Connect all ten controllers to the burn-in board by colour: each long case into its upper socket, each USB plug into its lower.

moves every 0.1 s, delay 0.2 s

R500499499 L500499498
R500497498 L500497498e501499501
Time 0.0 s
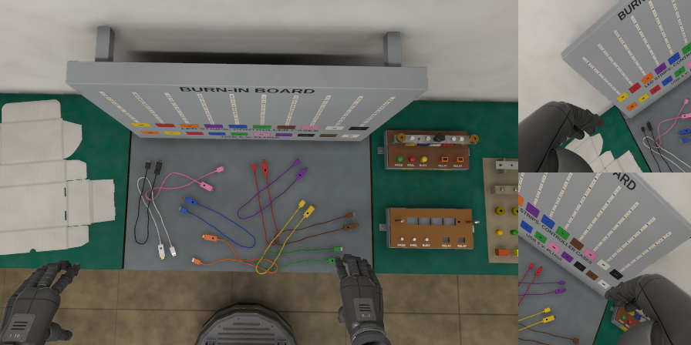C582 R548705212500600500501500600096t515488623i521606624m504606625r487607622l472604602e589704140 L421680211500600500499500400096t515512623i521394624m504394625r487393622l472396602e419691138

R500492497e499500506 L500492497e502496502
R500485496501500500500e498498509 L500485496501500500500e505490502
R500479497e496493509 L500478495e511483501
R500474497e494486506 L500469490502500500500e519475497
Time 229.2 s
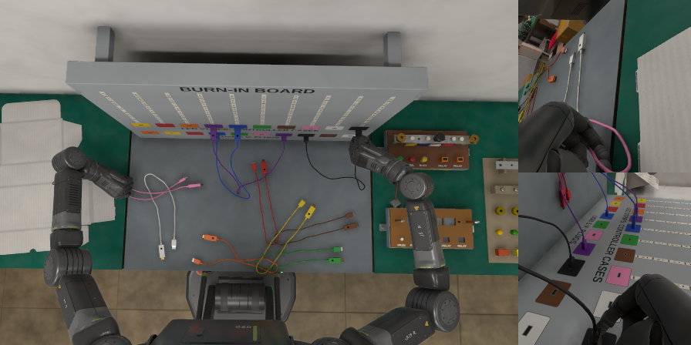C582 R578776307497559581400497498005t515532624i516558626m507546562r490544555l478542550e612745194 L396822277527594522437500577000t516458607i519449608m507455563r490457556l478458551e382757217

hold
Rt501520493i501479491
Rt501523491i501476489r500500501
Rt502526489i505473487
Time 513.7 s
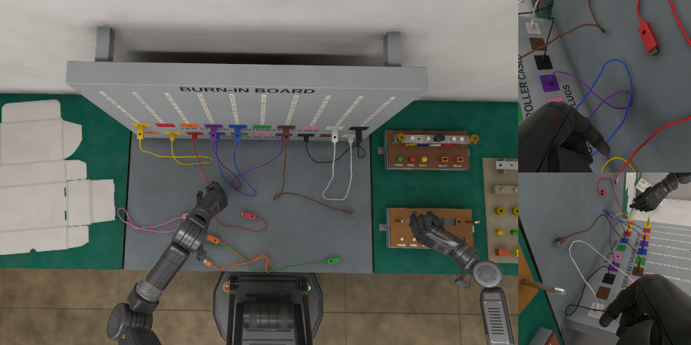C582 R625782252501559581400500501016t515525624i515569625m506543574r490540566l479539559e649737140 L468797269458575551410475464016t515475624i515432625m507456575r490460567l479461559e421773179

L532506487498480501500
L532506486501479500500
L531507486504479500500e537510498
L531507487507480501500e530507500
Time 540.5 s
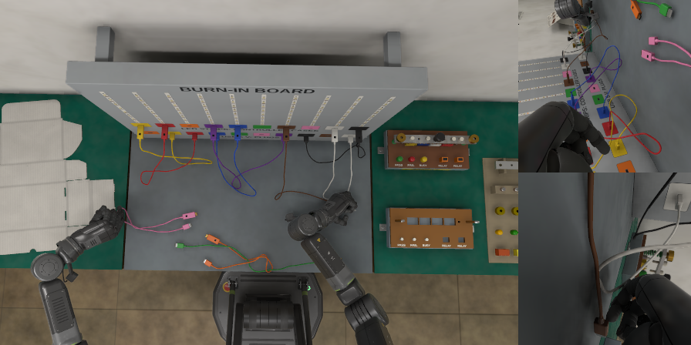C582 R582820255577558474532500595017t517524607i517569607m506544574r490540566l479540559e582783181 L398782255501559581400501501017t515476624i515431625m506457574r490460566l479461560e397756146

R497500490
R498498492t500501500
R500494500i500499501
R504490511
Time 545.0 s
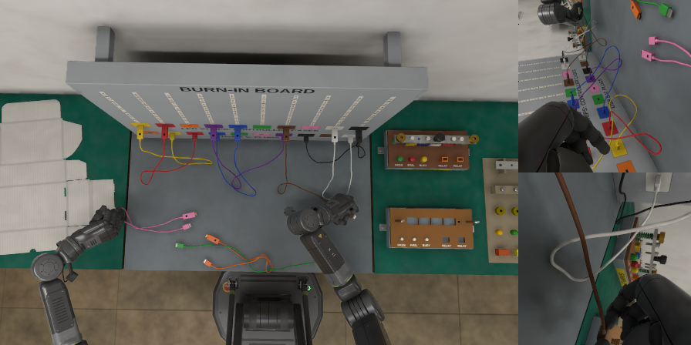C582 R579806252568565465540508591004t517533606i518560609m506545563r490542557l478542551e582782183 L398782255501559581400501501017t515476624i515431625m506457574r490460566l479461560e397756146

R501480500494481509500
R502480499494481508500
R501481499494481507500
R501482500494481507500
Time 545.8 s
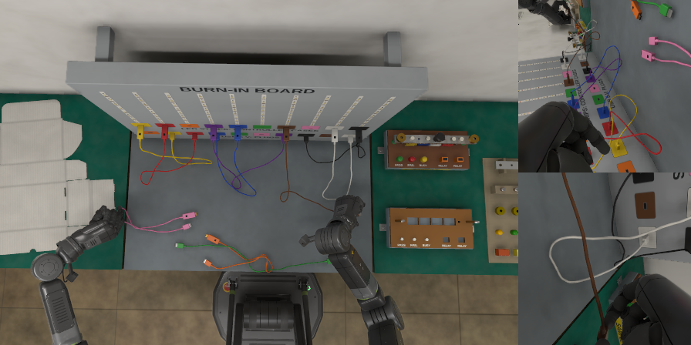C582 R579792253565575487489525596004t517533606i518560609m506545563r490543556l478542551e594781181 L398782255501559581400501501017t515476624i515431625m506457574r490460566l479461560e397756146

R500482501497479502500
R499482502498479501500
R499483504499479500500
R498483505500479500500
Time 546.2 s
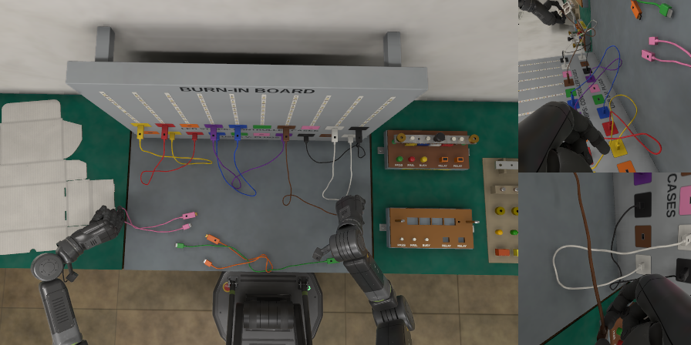C582 R579785254564577502462529588004t517533606i518560609m506545563r490543556l478542551e601779182 L398782255501559581400501501017t515476624i515431625m506457574r490460566l479461560e397756146

R497484506502479500500
R496485507504479500500
R495487509505479500500
R494489510506480500500
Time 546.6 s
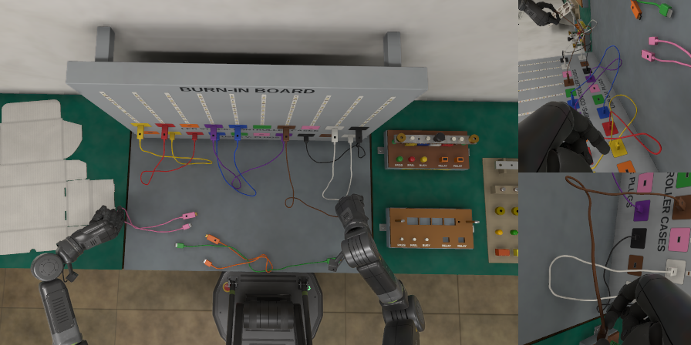C582 R577779256561577520439530573004t517533606i518560609m506545563r490543556l478542551e606776183 L398782255501559581400501501017t515476624i515431625m506457574r490460566l479461560e397756146

R493491512507480501500
R493494513508480502500t502511495i502489494
R493497515508480502500t502510495i502490494
R493500515509481503500t502512494i502488493
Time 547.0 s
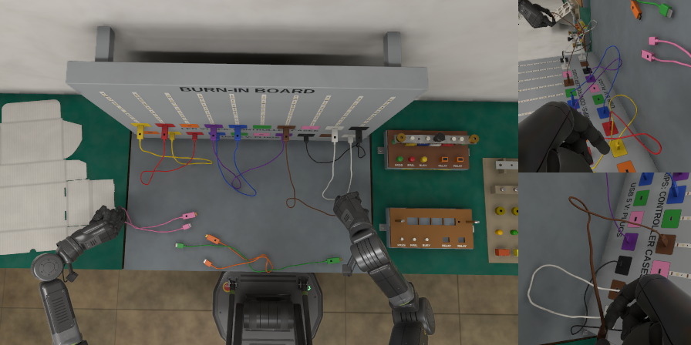C582 R574774261552574542421525556004t517533606i518560609m506545563r490543556l478542551e612773183 L398782255501559581400501501017t515476624i515431625m506457574r490460566l479461560e397756146

R493502516509481504500t501511495i501489494
R494505516509482505500t501512494i502488493r500501500
R495507517510482505500t501510495i502490495
R495510517510482506500t501512494i502488493e510496490
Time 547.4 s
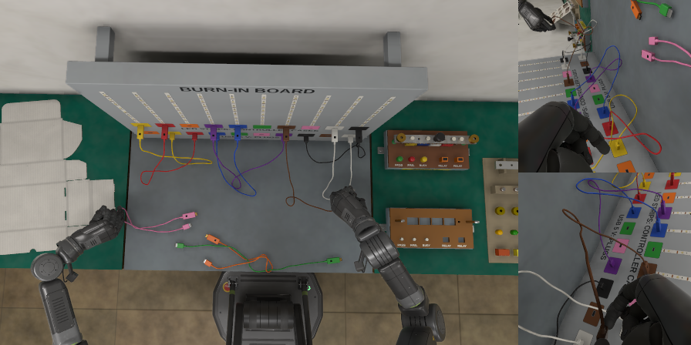C582 R570774268536570562408516535004t518533606i518559608m506545563r490543556l478542551e618771179 L398782255501559581400501501017t515476624i515431625m506457574r490460566l479461560e397756146

R495512518509482506500t501513493i502487492e509495494
R495513519508484506500i503488493
R496514519507487506500t501510495i502490494m500501499r500500499
R495518524505491505500t501508496i499491495
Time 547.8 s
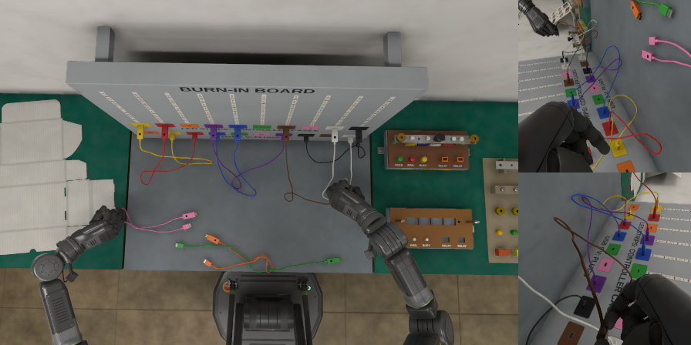C582 R567777275514563577401506513004t518533606i519559608m506545563r490543556l478542551e622769176 L398782255501559581400501501017t515476624i515431625m506457574r490460566l479461560e397756146

R493526533i499491495
R490531539
R491532538t502510495i501490494m500500501
R493529535t501512494i502488493
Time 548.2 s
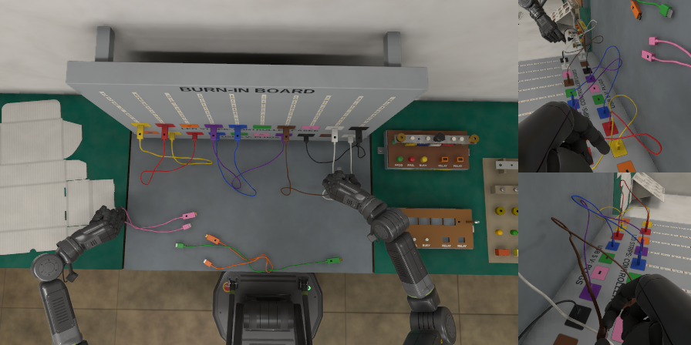C582 R564784285500558582400499500004t518533606i519559609m506546562r490543555l478542550e621768180 L399782255501559581400501501017t515476624i515431625m506457574r490460566l479461560e397756146

R496526531t501514493i502486492
R498522527t501516492i502484491
R500518523t502517490i502483489
R501515519t502517491i502483490
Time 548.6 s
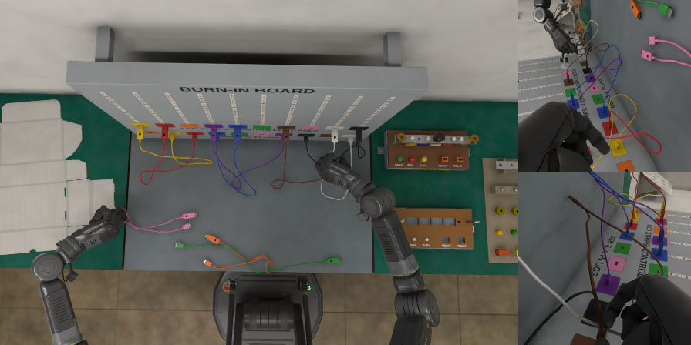C582 R560796299500558582400499500004t518533606i520559609m506546563r490543555l478542550e612769190 L398782255501559581400501501017t515476624i515431625m506457574r490460566l479461560e397756146

R501512515t501512494i502487493m500500499
R501508510t500509496i502490495
R501503505
hold
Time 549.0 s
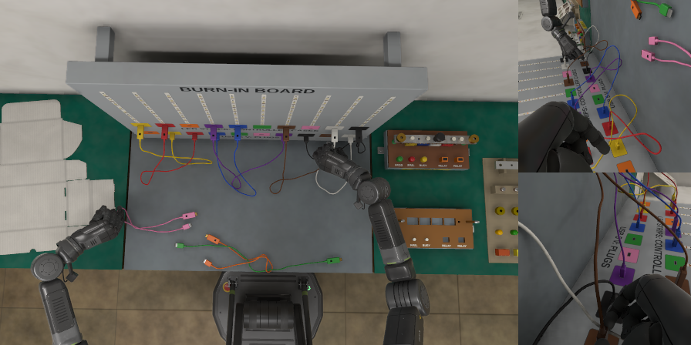C582 R560803307500558582400499500004t518533607i519559609m506546562r490543555l478542550e605769197 L398782255501559581400501501017t515476624i515431625m506457574r490460566l479461560e397756146

Rm500500501
R501500500
hold
hold
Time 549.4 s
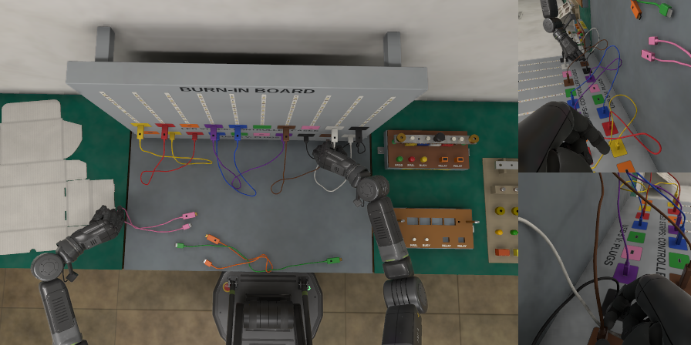C582 R560803308500558582400500500004t517533607i519559609m506546562r490543555l478542550e605768197 L398782255501559581400501501017t515476624i515431625m506457574r490460566l479461560e397756146

R501499502
R501499505
R501499506500500501500
R501499506
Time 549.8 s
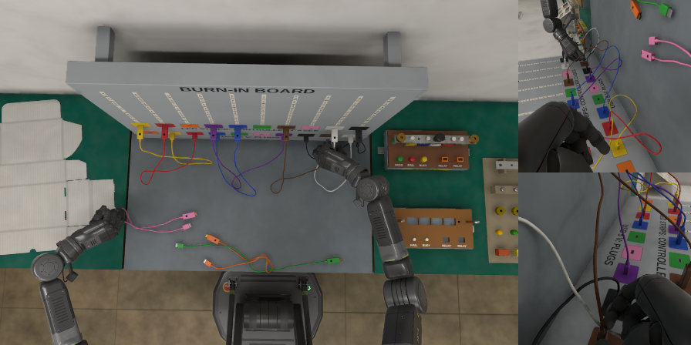C582 R560803308500558582400500500004t517533607i519559609m506546563r490543555l478542550e605768197 L398782255501559581400501501017t515476624i515431625m506457574r490460566l479461560e397756146

R502499505
R502499505
R501499504499500498500
R500499504499500495500t501511495i502489494
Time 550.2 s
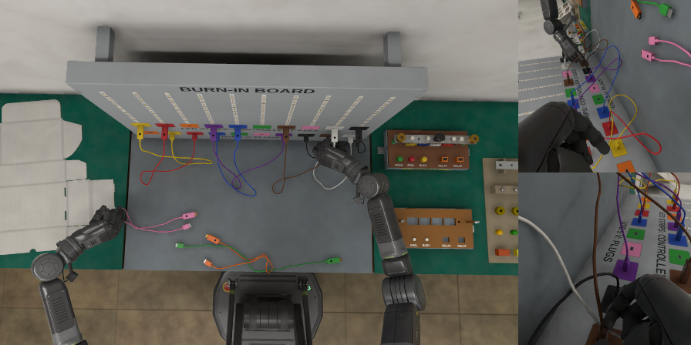C582 R560803311499558582400499500004t517533607i519559609m506546563r490543555l478542550e603768199 L398782255501559581400501501017t515476624i515431625m506457574r490460566l479461560e397756146

R500499505498499491500t501513494i502487493
R501499505498499491500t502514492i503486491
R502499506498500499500t502516491i503484490
R502500506498500506500t502518490i504483489
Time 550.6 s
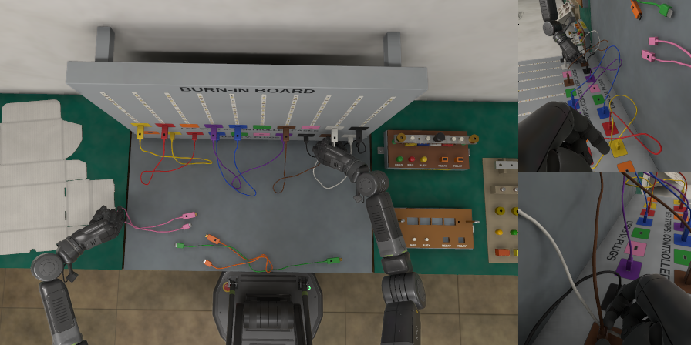C582 R560803312502558581400505500004t517533607i519559609m506546563r490543555l478542550e603766201 L398782255501559581400501501017t515476624i515431625m506457574r490460566l479461560e397756146

R502500506498500503500t501520489i504481488
R502500506499500496500
R502500507499500498500t501520489
R502500508499500505500
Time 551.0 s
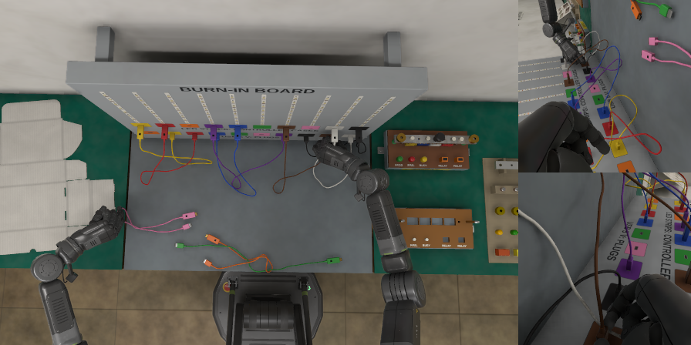C582 R560803312501559581400504499004t519533606i518559609m506546563r490543555l478542550e603766202 L398782254501559581400501501017t515476624i515431625m506457574r490460566l479461560e397756146

R502500509499500504500
R502500510499501499500
hold
hold
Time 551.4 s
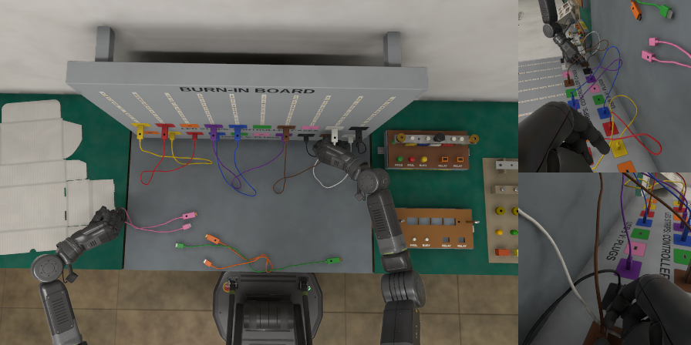C582 R560803312500559581400503498004t519533606i519559609m506546563r490543555l478542550e602766202 L398782254501559581400501501017t515476624i515431625m506457574r490460566l479461560e397756146

hold
hold
R501500504498500500500
R501500501
R500500500
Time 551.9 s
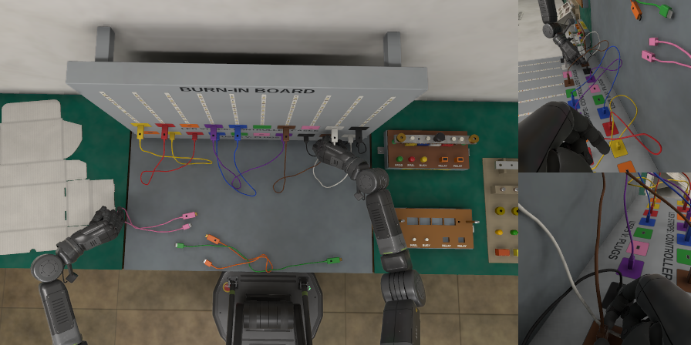C582 R560803313502559581400505499004t519533606i519559608m506546563r490543555l478542550e602765203 L398782254501559581400501501017t515476624i515431625m506457574r490460566l479461560e397756146

hold
hold
R501500500500500500500
hold
